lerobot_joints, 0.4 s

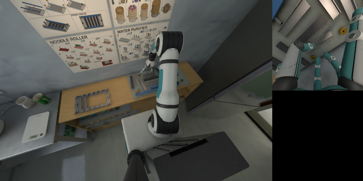R joints 18 45 89 0 47 -13, 630 -182 889, 0 0 -100, 100 -9 0, 38, tips 0 -27 146, 113 -37 129, 16 22 146, -15 22 146, -112 -36 129. Torso joints 701. Base. Camera 8 166 1631, 49 -15 -86, -30 -96 0
{"j1.pos": 17.8, "j2.pos": 44.8, "j3.pos": 88.5, "j4.pos": 0.2, "j5.pos": 46.6, "j6.pos": -12.9, "grip.pos": 24, "thumb_x.pos": 0.0, "thumb_y.pos": -27.0, "thumb_z.pos": 146.3, "index_x.pos": 112.8, "index_y.pos": -36.6, "index_z.pos": 129.3, "middle_x.pos": 15.8, "middle_y.pos": 22.0, "middle_z.pos": 146.3, "ring_x.pos": -15.5, "ring_y.pos": 21.7, "ring_z.pos": 146.4, "little_x.pos": -112.4, "little_y.pos": -36.3, "little_z.pos": 129.4, "t1.pos": 700.7, "forward.pos": 0.0, "left.pos": 0.0, "turn_left.pos": 0.0}

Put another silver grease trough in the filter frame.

{"j1.pos": 17.8, "j2.pos": 49.5, "j3.pos": 87.5, "j4.pos": 0.2, "j5.pos": 43.0, "j6.pos": -12.9, "grip.pos": 24, "thumb_x.pos": 0.0, "thumb_y.pos": -27.8, "thumb_z.pos": 146.4, "index_x.pos": 112.1, "index_y.pos": -36.0, "index_z.pos": 130.0, "middle_x.pos": 15.9, "middle_y.pos": 22.1, "middle_z.pos": 146.3, "ring_x.pos": -16.0, "ring_y.pos": 21.4, "ring_z.pos": 146.4, "little_x.pos": -112.1, "little_y.pos": -36.6, "little_z.pos": 129.6, "t1.pos": 700.7, "forward.pos": 0.1, "left.pos": 0.0, "turn_left.pos": 0.0}
